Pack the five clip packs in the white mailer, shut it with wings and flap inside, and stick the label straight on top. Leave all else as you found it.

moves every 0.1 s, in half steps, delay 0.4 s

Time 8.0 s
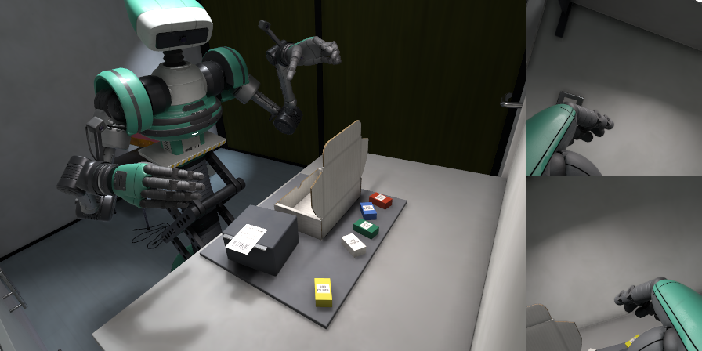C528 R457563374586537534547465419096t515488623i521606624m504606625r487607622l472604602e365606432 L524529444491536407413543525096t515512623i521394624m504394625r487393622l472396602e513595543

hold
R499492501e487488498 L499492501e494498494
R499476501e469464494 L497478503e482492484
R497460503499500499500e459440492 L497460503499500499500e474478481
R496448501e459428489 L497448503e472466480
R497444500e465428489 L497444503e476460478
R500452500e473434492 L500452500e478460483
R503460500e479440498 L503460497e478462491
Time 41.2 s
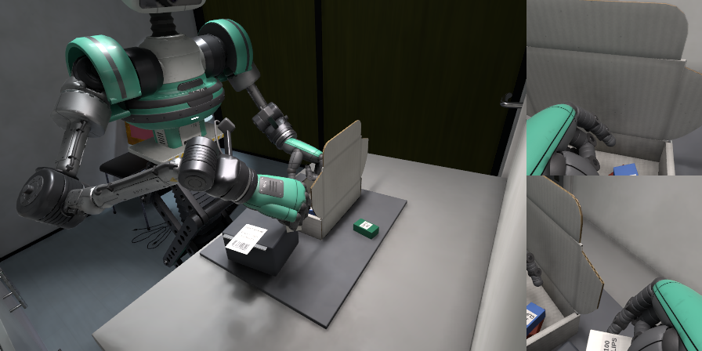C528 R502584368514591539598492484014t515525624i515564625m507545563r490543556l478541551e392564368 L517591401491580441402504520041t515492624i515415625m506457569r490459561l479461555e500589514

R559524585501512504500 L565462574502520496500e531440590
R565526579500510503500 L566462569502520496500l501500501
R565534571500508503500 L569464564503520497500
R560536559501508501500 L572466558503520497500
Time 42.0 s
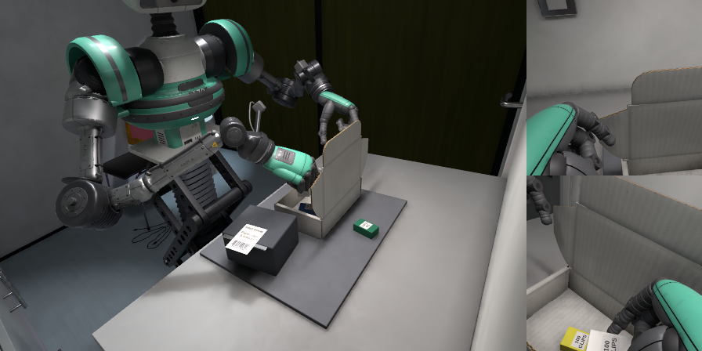C528 R515590404520591536593495463014t515525624i515564625m507545563r490543556l478541551e404576378 L541574432481583447411508545042t515492624i515415626m506457574r490460566l479461560e515568548

R500516500 L508496506
R500510500
hold
hold
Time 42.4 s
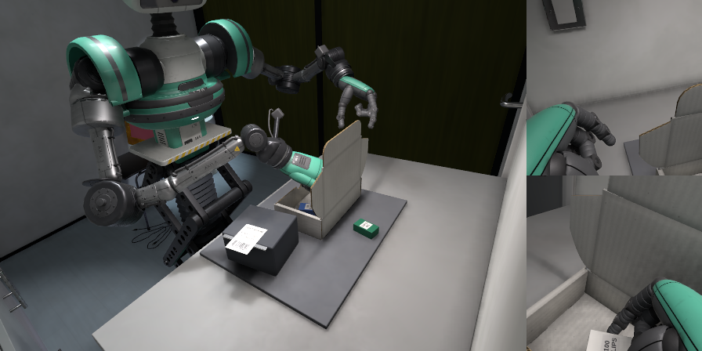C528 R522598411520591536592496460014t515525624i515564625m507545563r490543556l478541551e410580384 L553569440476584451417509555042t515492624i515415626m506457574r490460566l479461560e518558554

hold
Rt501507499i501494499
Rt499500500i500499500
Rt500499500i500501500
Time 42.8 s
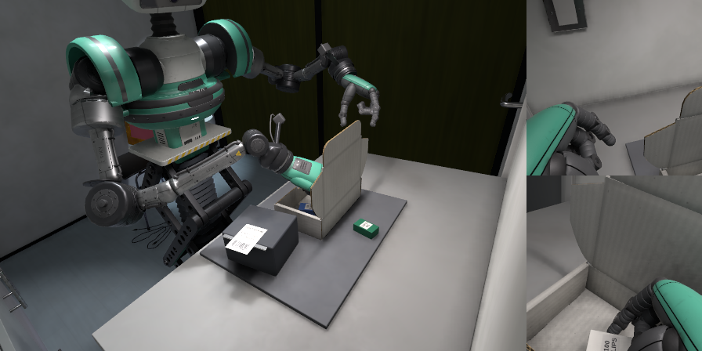C528 R523601411520591536591496459014t515525624i515564625m507545563r490543556l478541551e410580385 L555568441475583451418509556042t515492624i515415626m506457574r490460566l479461560e518558555

R500498500t500498500i500501500
Rt500498500i500502500
Rt500498500i500502500
Rt500493500i500510500m500499504r500498504l500500502
Rt500494500m500499506r500499504l500499503
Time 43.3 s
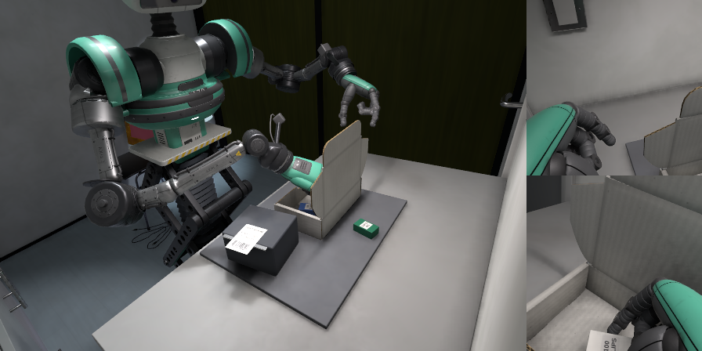C528 R523601411520591536591496459017t515523625i515565626m507545563r490543556l478541551e410580385 L554569441475583451418509556042t515492624i515415626m506457574r490460566l479461560e518558555

Rt500497500m500500506r500498507l501498506
Rm499500506
Rm499500505r500500503l500500503
Rm500499504r500500502l500500502
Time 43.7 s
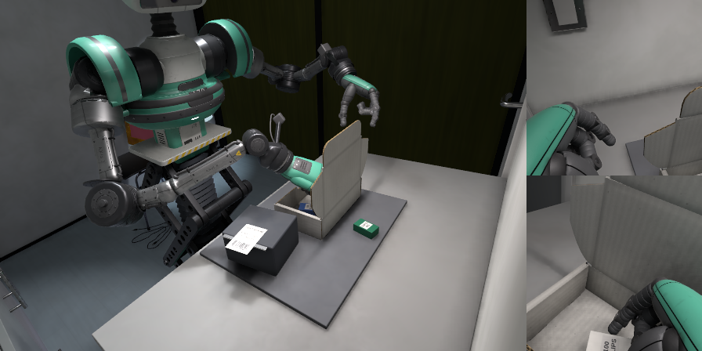C528 R523601411520591536591496459022t515520625i515570626m507545564r490542557l478541552e410580385 L554569441475583451418509556042t515492624i515415626m506457574r490460566l479461560e518558555

R500498500m500500502r500500502l500500502
R500496500
R500492500
R497484500r500500501
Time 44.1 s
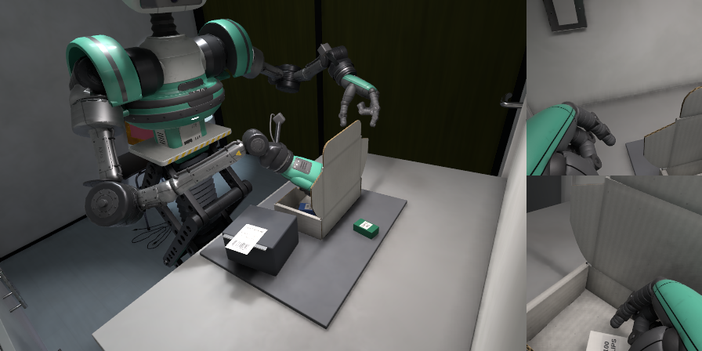C528 R523601411520591536591496459028t515517625i515576626m506544572r490541563l479539557e410580385 L554569441475583451418509556042t515492624i515415626m506457574r490460566l479461560e518558555

R493468496500498500500
R486452488497496500500
R474438475494492500500
R457432464492486500500
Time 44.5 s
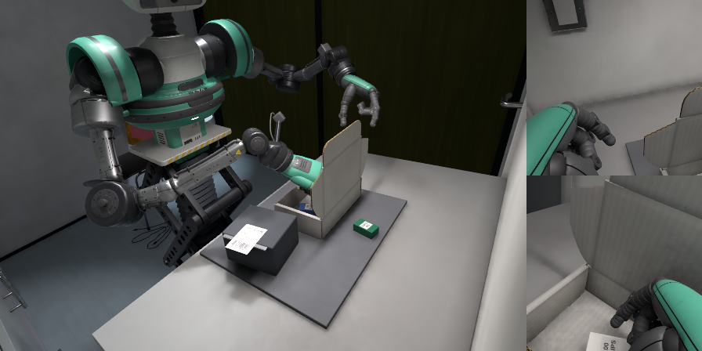C528 R523600411520591536591496460028t515517625i515576626m506544574r490541565l478539559e410580385 L554569441475583451418509556042t515492624i515415626m506457574r490460566l479461560e518558555

R446432449490480498500
R443436441489476497500
R448438431489474497500
R456440425487474498500
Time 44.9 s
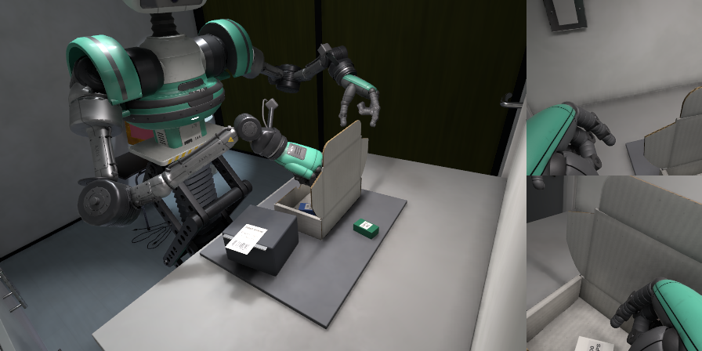C528 R520591409520592535592495462028t515517625i515576626m506544574r490541566l478539559e410577381 L555569441475583451418509556042t515492624i515415626m506457574r490460566l479461560e518558555

R471442420487470498500
R485448418489468500500
R503456419489466500500 L500500500
R521470427487466498500
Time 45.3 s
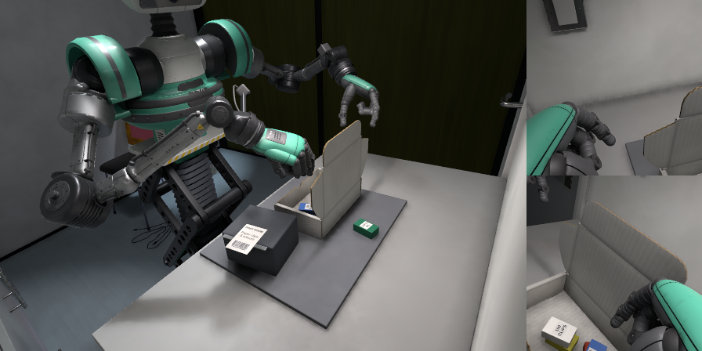C528 R507576394516594529598490481028t515517625i515576626m506544574r490541566l478539559e400569372 L554569441475583451418509556042t515492624i515415626m506457574r490460566l479461560e518558555

R541486441486466500500
R556504457486466500500
R566520476486464500500
R574536493486466500500
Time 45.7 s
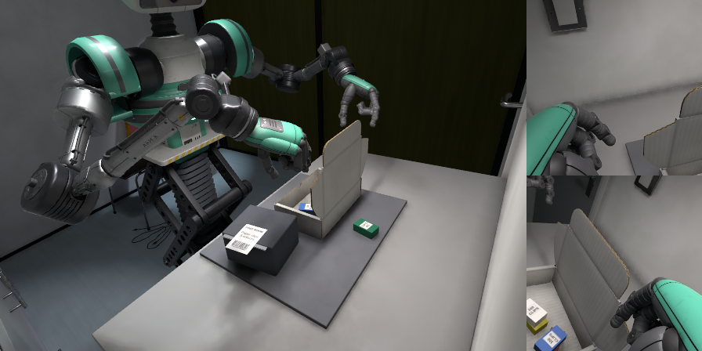C528 R505566377510597523599488505028t515517625i515576626m506544574r490541566l478539559e400560366 L554569441475583451418509556042t515492624i515415626m506457574r490460566l479461560e518558555

R579548510486468500500
R579556524486468500500
R576562536486470500500
R573566544487474498500
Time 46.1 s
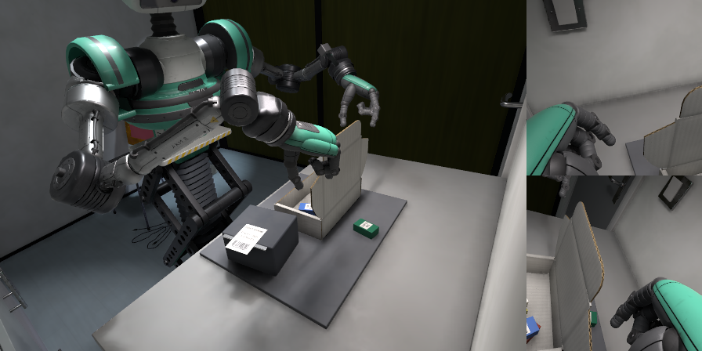C528 R517567369505599516595490531028t515517625i515576626m506544574r490541566l478539559e415556365 L554569441475584451418509556042t515492624i515415626m506457574r490460566l479461560e518558555

R563564545489478497500
R550560541490482496500
R538548531492486497500
R521534519496492498500
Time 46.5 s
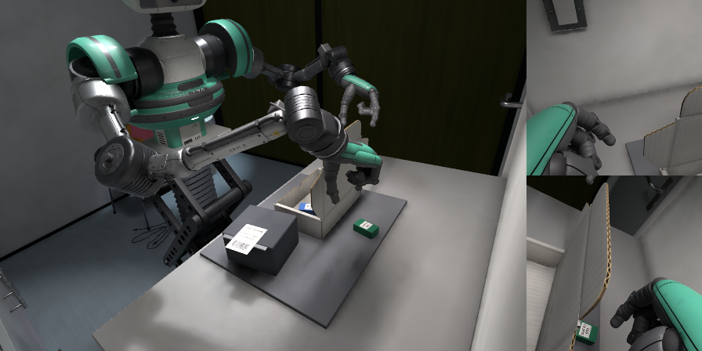C528 R533579374502600508585494552028t515517625i515576626m506544574r490541566l478539559e433554372 L554569441475584451418509556042t515492624i515415626m506457574r490460566l479461560e518558555

R508518509
hold
hold
hold
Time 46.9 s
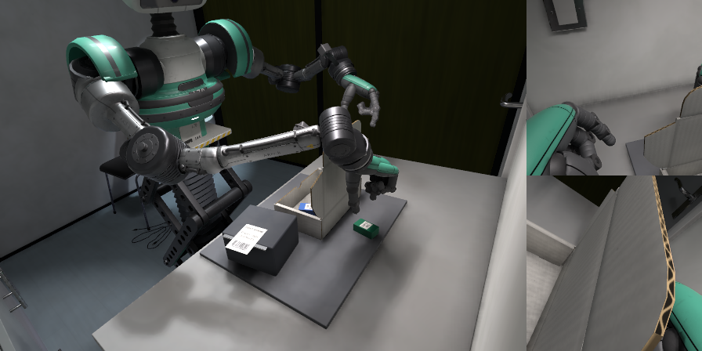C528 R543591381503600502578496563028t515517625i515576626m506544574r490541566l478539559e444553380 L554569441475584451418509556042t515492624i515415626m506457574r490460566l479461560e518558555

R500500500
R500502500
R500510500
R500522500
R499538499
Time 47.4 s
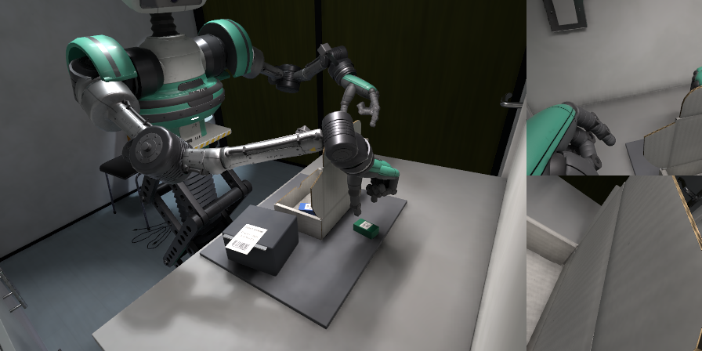C528 R544592382503600502577496563028t515517625i515576626m506544574r490541566l478539559e445554381 L554569441475583451418509556042t515492624i515415626m506457574r490460566l479461560e518558555

R499550499
R499548499
R500540500
R500524500
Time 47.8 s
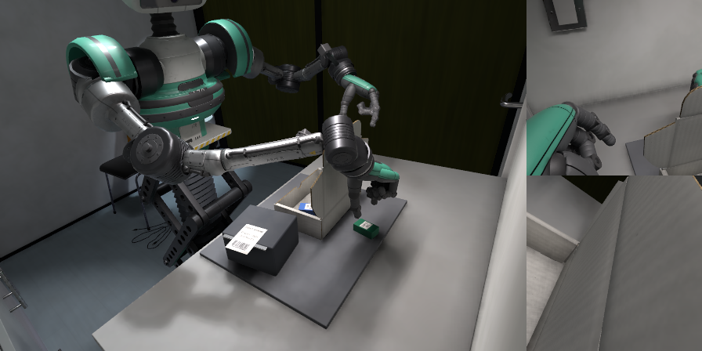C528 R544595382503600502578496563028t515517625i515576626m506544574r490541566l478539559e445554382 L554569441475583451418509556042t515492624i515415626m506457574r490460566l479461560e518558555

R500514500
hold
hold
hold
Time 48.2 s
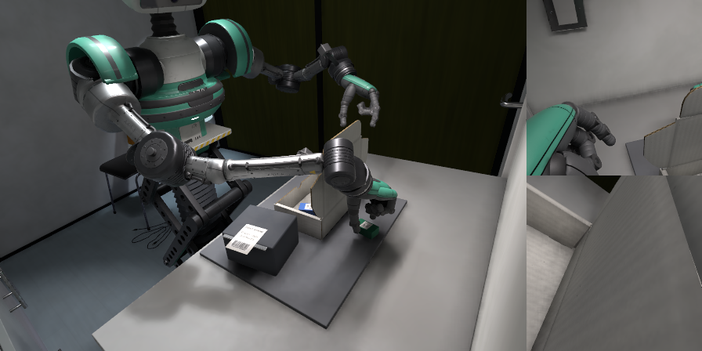C528 R544605382503600502577496563028t515517625i515576626m506544574r490541566l478539559e445557384 L554569441475583451418509556042t515492624i515415626m506457574r490460566l479461560e518558555

R499500499t500506500i500493500
hold
Rt500505500i500493500
Rt500505500i500492500
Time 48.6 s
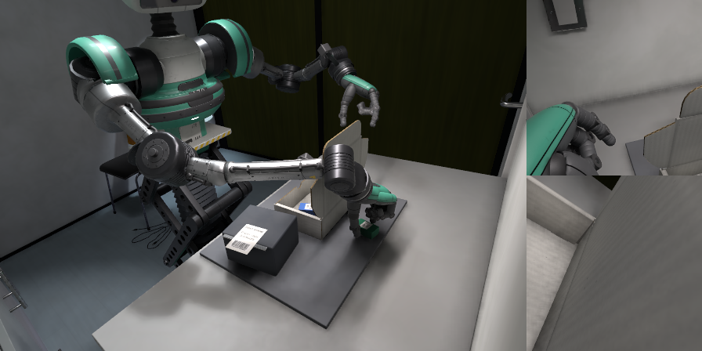C528 R544606382503600502577496563028t515517625i515576626m506544574r490541566l478539559e445557384 L554569441475583451418509556042t515492624i515415626m506457574r490460566l479461560e518558555

Rt500505500i500492500
Rt500505500i500498499
Rt500502500i500495499
Rt500506498i501490497m500500499r500500499
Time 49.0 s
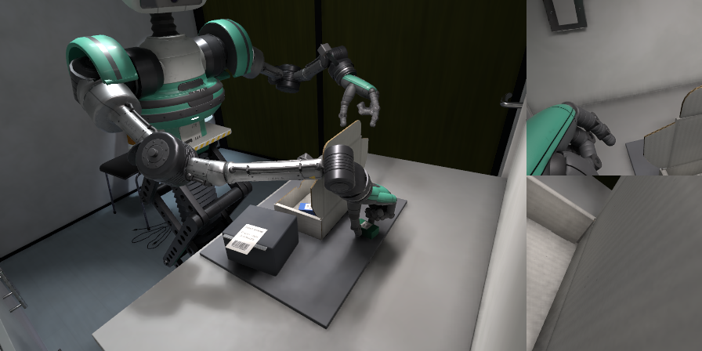C528 R544607381503600502577496563019t515523625i515569626m506544574r490541566l478539559e445557384 L554569441475583451418509556042t515492624i515415626m506457574r490460566l479461560e518558555

Rt501511497i502485496m500500497r500500497l501500497
Rt501514496i502484495m500500497
R500498500t501515496i502486496m500500497r500500497
R500494500m500500497r500500497l500500498
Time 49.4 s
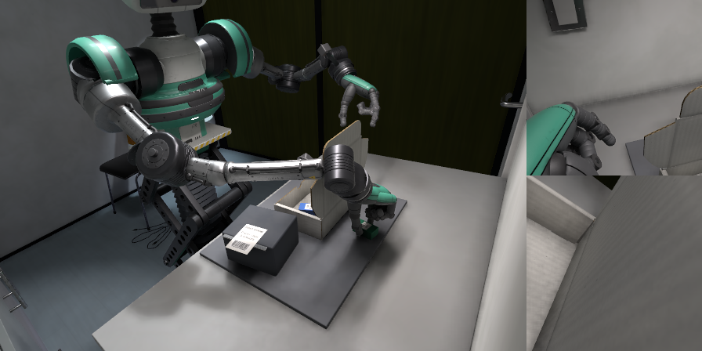C528 R544607381503600502578496563014t515525625i515565626m506544574r490541566l478539559e445557384 L554569441475583451418509556042t515492624i515415626m506457574r490460566l479461560e518558555

R499482501t501514497m500500497r500500497l500500498
R499470501
R500466500t501513497m500500497r500500497l501501498
R500470500
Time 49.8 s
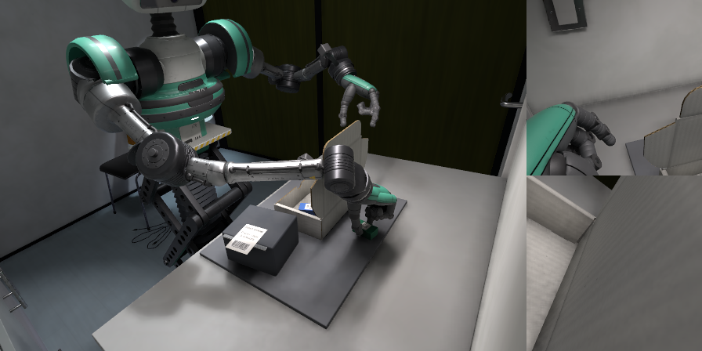C528 R544607381503600502578496563013t515526624i515563626m506544570r490541562l479539556e445557384 L554569441475583451418509556042t515492624i515415626m506457574r490460566l479461560e518558555

R501478501m500500497r500501497l500501498
hold
R500496500m500500497l500501498
Rm500501498r499501499
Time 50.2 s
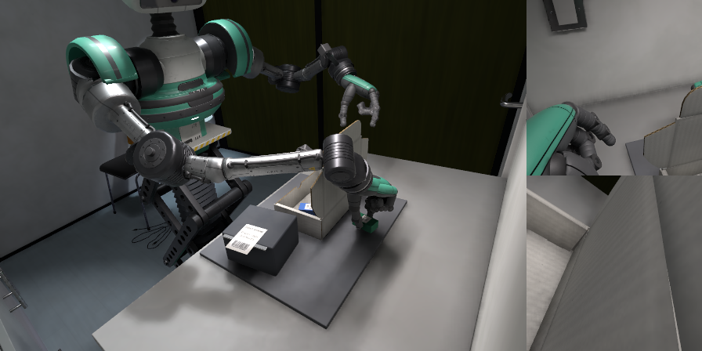C528 R543602382503600502578496563013t515525624i515563626m506544567r490540560l479540554e445556383 L554569441475583451418509556042t515492624i515415626m506457574r490460566l479461560e518558555

hold
R497492497
R490482493500504500500e485496484
R481460483500512500500
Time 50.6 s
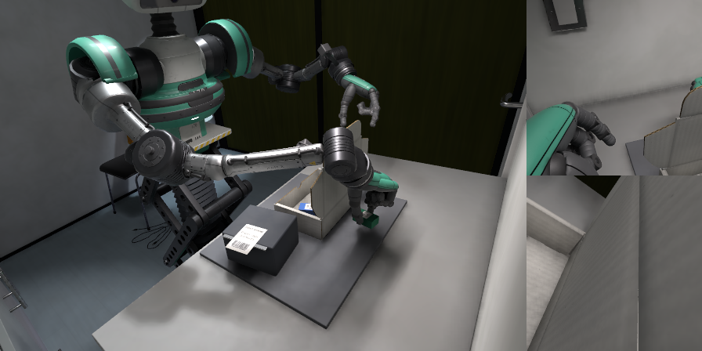C528 R544599382503600502577496563013t515525624i515563626m506544563r490541557l479541551e445556383 L554569441475583451418509556042t515492624i515415626m506457574r490460566l479461560e518558555

R470438471501520499500
R460422467501526499500
R454414466501528499500
R450410468501530499500
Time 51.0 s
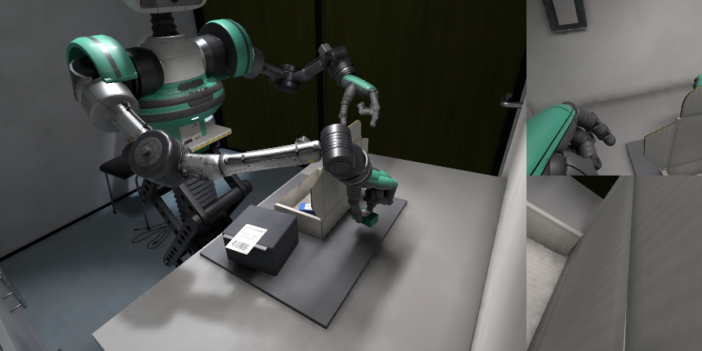C528 R542596381503600502579496561014t515525624i515563626m506545563r490542556l479542551e444555381 L555569441475583451418509556042t515492624i515415626m506457574r490460566l479461560e518558555

R445408472500532497500
R442412480501532499500
R438418490501534499500
R438428504501536499500
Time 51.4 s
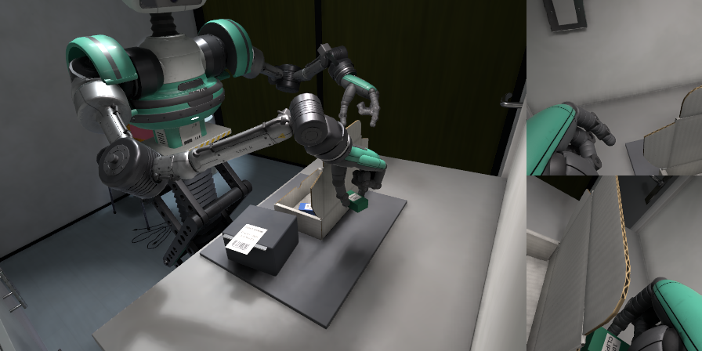C528 R534580374505600502589495546014t515525624i515563626m506545563r490542556l479542551e433555373 L554569441475583451418509556042t515492624i515415626m506457574r490460566l479461560e518558555

R439438520501536499500
R447454537500536500500
R459472553500538500500
R476494567500538500500
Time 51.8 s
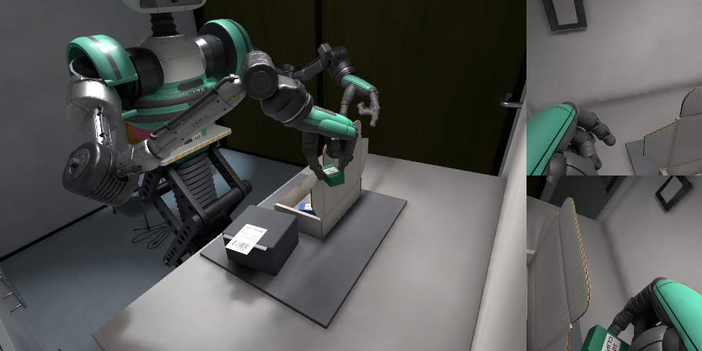C528 R521562370508600501597492522014t515525624i515563626m506545563r490542556l479542551e422553366 L554569441475583451418509556042t515492624i515415626m506457574r490460566l479461560e518558555

R491512578501538501500
R508530584501536501500
R522544584501536501500e552516525
R532556580500534503500
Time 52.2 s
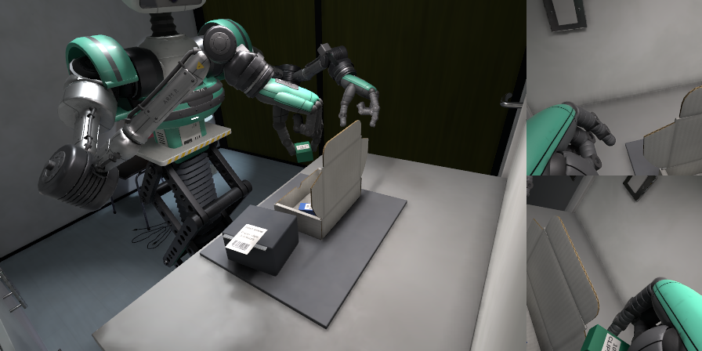C528 R511554379509600499599491495014t515525624i515563626m506545563r490542556l479542551e413552363 L554569441475583451418509556042t515492624i515415626m506457574r490460566l479461560e518558555

R539564576500532503500
R542572570501530501500
R542576565501530501500
R540580556501528501500
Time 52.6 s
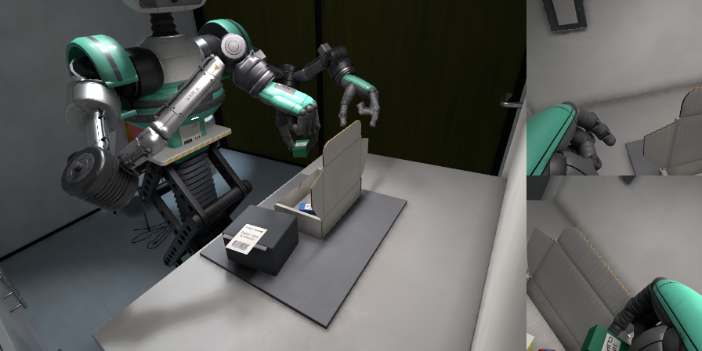C528 R513561396508600497595492469014t515525624i515563626m506545563r490542556l479542551e420556367 L554569441475584451418509556042t515492624i515415626m506457574r490460566l479461560e518558555

R537586550501528501500
R533586543501526501500
R528584535501522501500e525522543
R521576525501516501500
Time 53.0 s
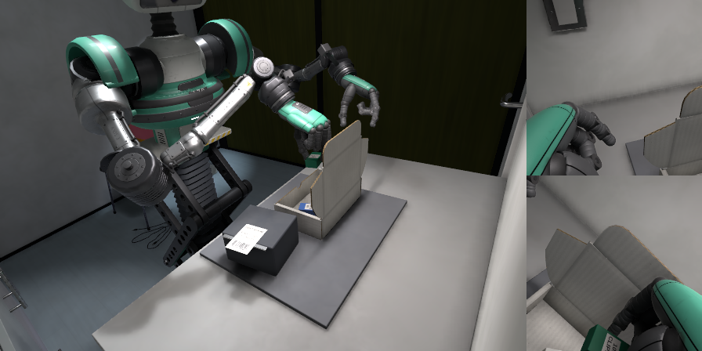C528 R522577410505600497585494448014t515525624i515563626m506545563r490542556l479542551e433561377 L554569441475584451418509556042t515492624i515415626m506457574r490460566l479461560e518558555

R512564516500512500500
R507546510
R500536503500504500500
R500524500
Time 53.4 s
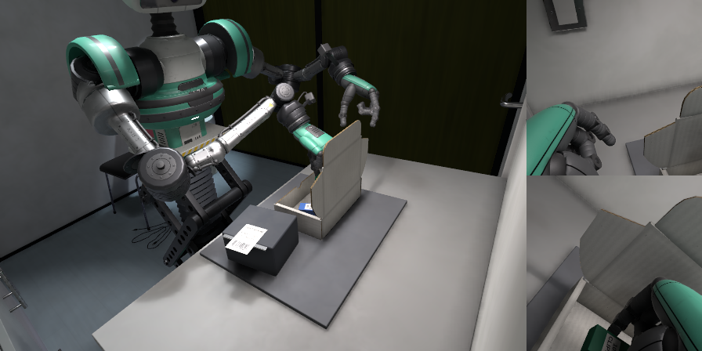C528 R529595418503600497575496434014t515525624i515563626m506545563r490542556l479542551e440567388 L554569441475583451418509556042t515492624i515415626m506457574r490460566l479461560e518558555

R501514499
R500514500
hold
hold
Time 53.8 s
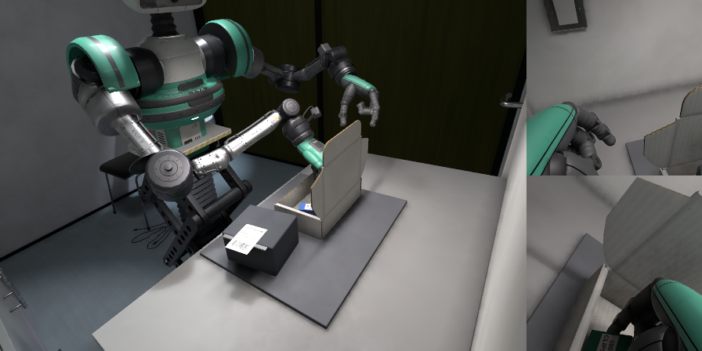C528 R530604420503600497572496430014t514525624i515563626m506545563r490542556l479542551e441570392 L554569441475583451418509556042t515492624i515415626m506457574r490460566l479461560e518558555

R500508500
R500502500
R500488503
R500472503501498499500
R496452496507498493500t503514496i502487496r500501499
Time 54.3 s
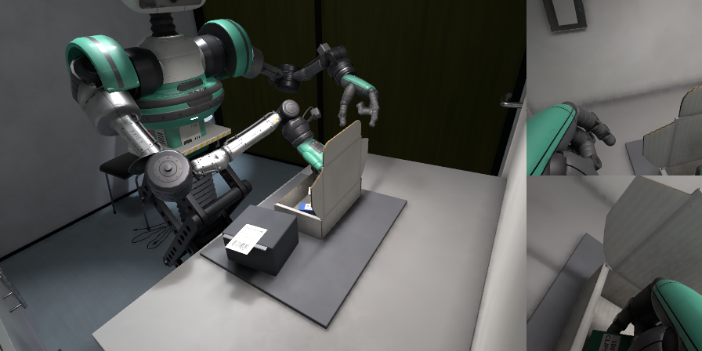C528 R530604420503600497572495430013t514525624i515563626m506545563r490542556l479542551e440571392 L554568441475584451418509556042t515492624i515415626m506457574r490460566l479461560e518558555

R483444483512498489500e477492467
R470448468517496483500
R460458455525494479500
R454472449527494477500
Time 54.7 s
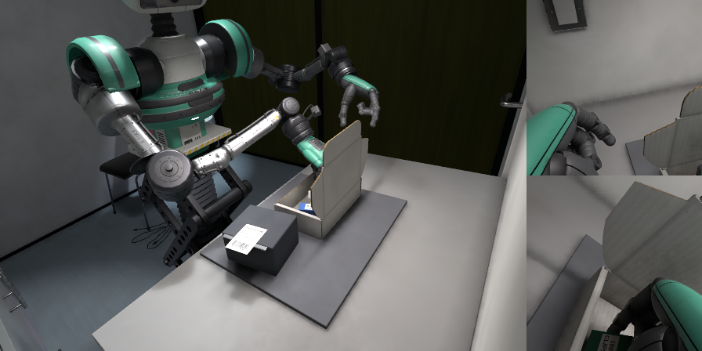C528 R530602421503600497572496431014t515525624i515563626m506545563r490542556l479542551e441570392 L555569441475583451418509556042t515492624i515415626m506457574r490460566l479461560e518558555

R455480447527494477500t500514497
R456486445527494477500
R459488445527492477500e388494464
R463490447527492477500e395486468
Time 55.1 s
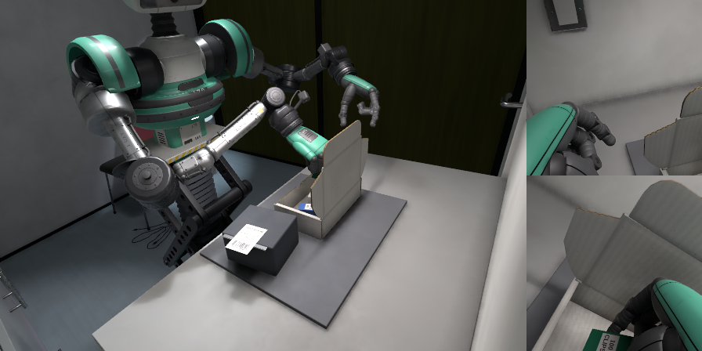C528 R525591415514598510573496432014t516525624i515563626m506545563r490543556l479542551e431571384 L554569441475583451418509556042t515492624i515415626m506457574r490460566l479461560e518558555

R469492450525494479500e409482477
R478494460519496485500
R488494473513498490500
R495500489
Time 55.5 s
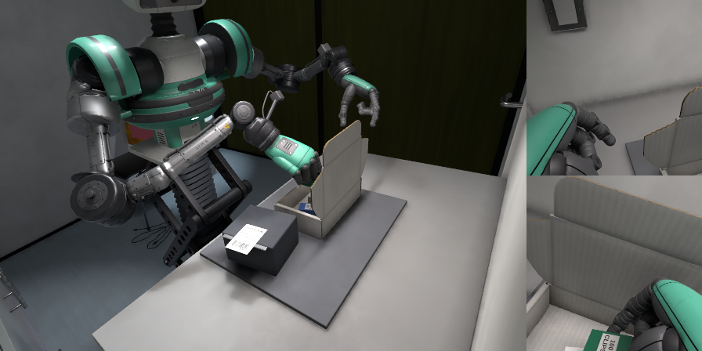C528 R517588405530591530576496435014t515525624i515563626m506545563r490543556l479542551e408572375 L554569441475583451418509556042t515492624i515415626m506457574r490460566l479461560e518558555

R499500496
hold
hold
R505502511499500501500
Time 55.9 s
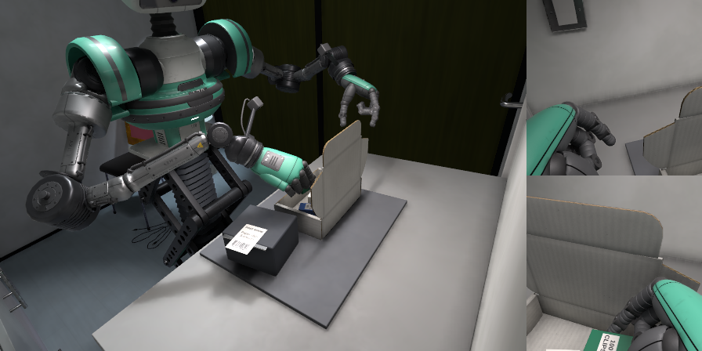C528 R512586397539581543578496437014t515525624i515563626m506545563r490543556l479542551e393569372 L554569441475583451418509556042t515492624i515415626m506457574r490460566l479461560e518558555

R511506526496498501500
R526510544493498504500
R540514559491498508500
R552520569490498510500
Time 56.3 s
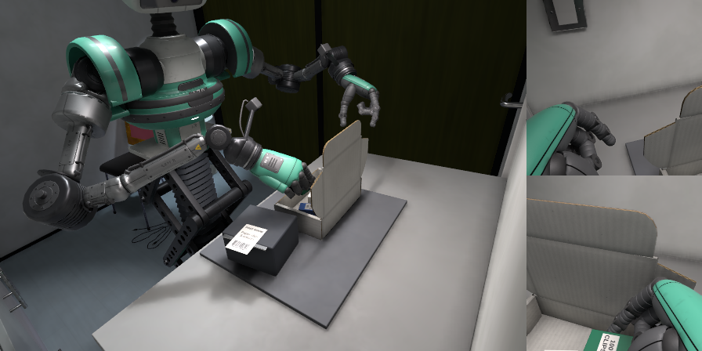C528 R512586397539581544578496437014t515525624i515563626m506545563r490543556l479542551e393568371 L554569441475583451418509556042t515492624i515415626m506457574r490460566l479461560e518558555

R561522569489496508500
R561526564489496508500
R555528555491496508500e576506533
R542530541494498506500e552502525
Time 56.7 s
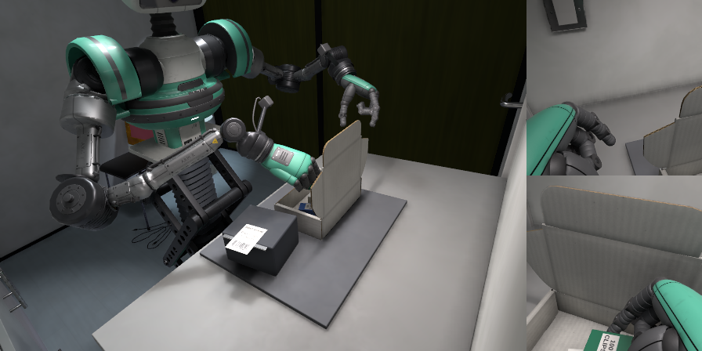C528 R518589406535585540579497439014t515525624i515563626m506545563r490543556l479542551e402573375 L554569441475584451418509556042t515492624i515415626m506457574r490460566l479461560e518558555

R528528526496498504500
R514522514
R504514504
R500508500
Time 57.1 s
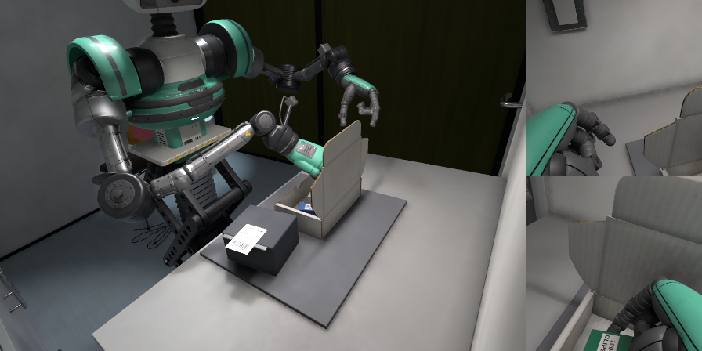C528 R530595419528589535581497441014t515525624i515563626m506545563r490543556l479542551e419576382 L554569441475584451418509556042t515492624i515415626m506457574r490460566l479461560e518558555

hold
hold
hold
R500504500496502501500
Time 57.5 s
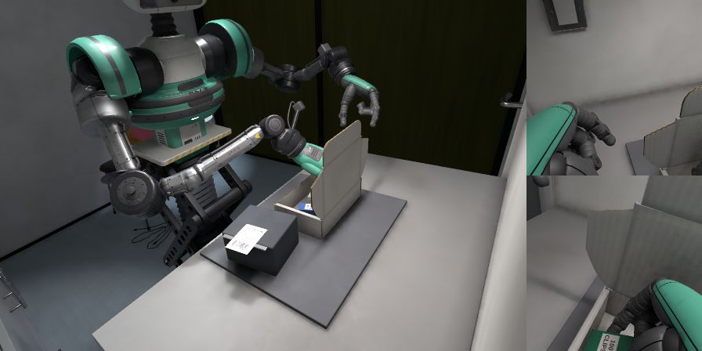C528 R533599421527590534581498442014t515525624i515563626m506545563r490543556l479542551e424576385 L554569441475583451418509556042t515492624i515415626m506457574r490460566l479461560e518558555

R501510501491502505500
R503516503487500510500
R503518503481500512500
R501518501481502512500
R500514500484502512500
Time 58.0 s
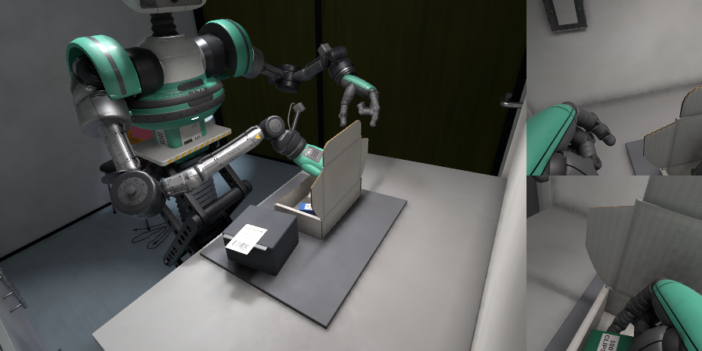C528 R533600421527591532581497441014t515525624i515563626m506545563r490543556l479542551e424577386 L554569441475583451418509556042t515492624i515415626m506457574r490460566l479461560e518558555

R499510499489500508500
R499506499493500504500
R499504499497500503500
hold
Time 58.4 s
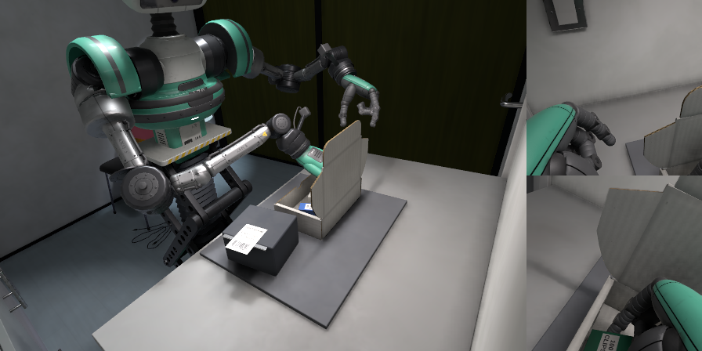C528 R533604421519596521581497441014t515525624i515563626m506545563r490543556l479542551e428576388 L554569441475583451418509556042t515492624i515415626m506457574r490460566l479461560e518558555

hold
Rt500511498i501490498
R500500500t500504499i500497499
Rt500499500i500501500
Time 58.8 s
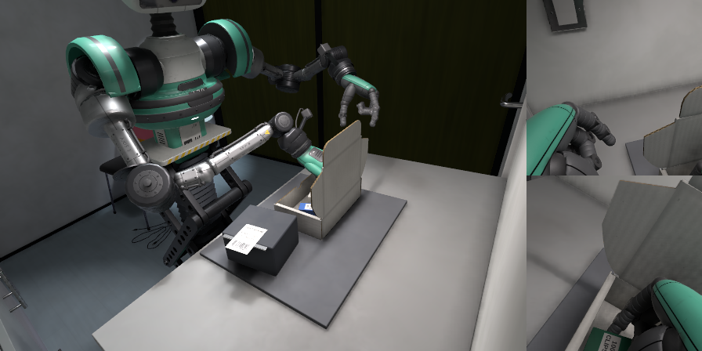C528 R533605421516597516581497441014t515525624i515563626m506545563r490543556l479542551e430575388 L554569441475583451418509556042t515492624i515415626m506457574r490460566l479461560e518558555

R500496500t500499500
R499488501t500498500i500501500
R499476501t500498500i500502500
R497458500497500500500t500495500i500507500m500500502r500499501l500499501
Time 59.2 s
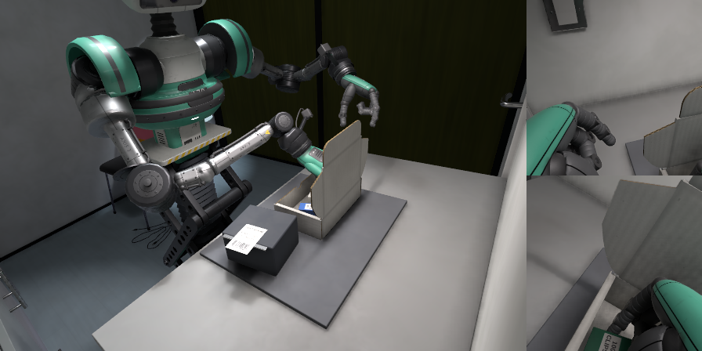C528 R533605421515597517581497441015t515525624i515564626m506545563r490543556l479542551e431575388 L554569441475583451418509556042t515492624i515415626m506457574r490460566l479461560e518558555

R494438500494500497500t500494500i500510500m500501504r500497503l501497503
R489418497489502497500t500497500i500507500m500500506r500498506l500498505e516474485
R480406494483504494500m500500506e520468481
R479400490479504492500t500501500m500499505r500500503l500500502
